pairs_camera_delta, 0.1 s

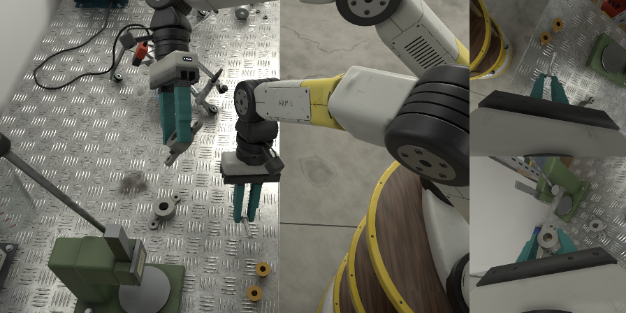R -106 -35 776, 6 100 -3, -57 6 82, 46. L 19 121 889, -10 85 52, -97 3 -23, 18. Camera 848, -2 -60 -80

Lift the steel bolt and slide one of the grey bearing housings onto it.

R: position x=+0 y=+0 z=+0 grip=-10 | L: position x=-4 y=+5 z=-11 rotation rx=-6.4 ry=+4.1 rz=+5.2 grip=-18
